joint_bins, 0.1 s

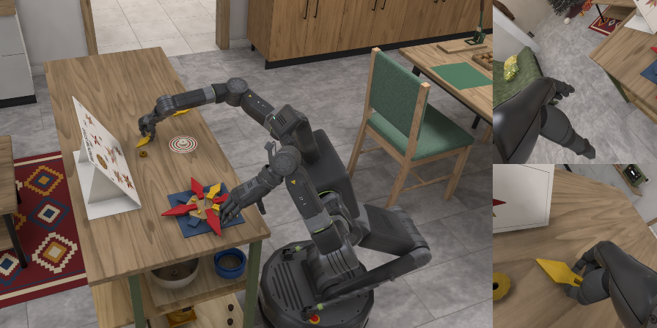R joints 138 53 -118 72 73 -72 68, 694 -476 795, 0 0 -100, 69 -73 0, 10, tips 15 30 125, 15 65 126, 6 43 74, -10 40 66, -22 39 59. L joints 163 60 -81 95 99 -110 37, 459 326 1083, 0 0 -100, -100 0 0, 96, tips 15 12 123, 21 -106 124, 4 -106 125, -13 -107 122, -28 -104 102. Torso joints 65. Base. Camera 719 1315 2103, -20 -75 -63, -98 21 5

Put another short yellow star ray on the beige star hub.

133 126 125 126 132 127 125 0 129 138 122 130 119 123 128 128 127 128 128 127 128 128 128 128 128 128 128 128 128 128 255 128 128 128 128 128 128 128 128 128 128 128 128 128 128 128 128 128 128 128
